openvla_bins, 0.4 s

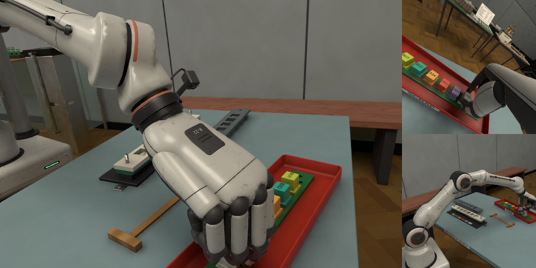R 41 153 390, 9 92 37, 79 16 -59, 10, tips 22 45 177, 22 90 178, 9 61 105, -14 57 94, -31 55 85. Base. Camera 1182, -9 -92 -37

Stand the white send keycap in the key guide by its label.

128 126 127 128 128 128 0 129 134 126 129 122 126 128 127 124 128 128 125 129 129 125 128 128 128
